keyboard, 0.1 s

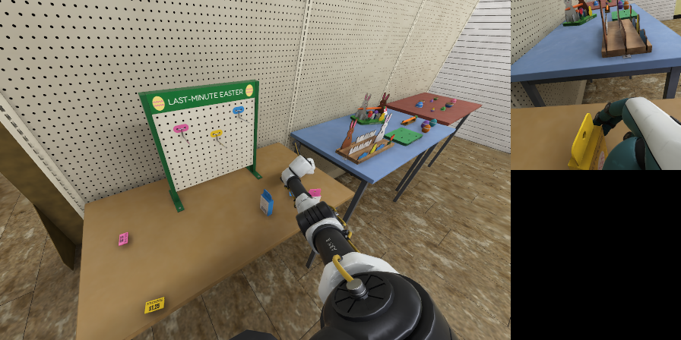R 246 571 789, -25 71 66, 94 0 35, 60, tips 15 10 124, 23 85 125, 6 85 125, -10 40 66, -21 39 60. Base. Head -41 35. Camera 1438, 2 61 79, 100 -3 0

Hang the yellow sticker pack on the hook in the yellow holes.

> x8 thumb 0 1 0 index 0 -2 0 middle 0 -2 0
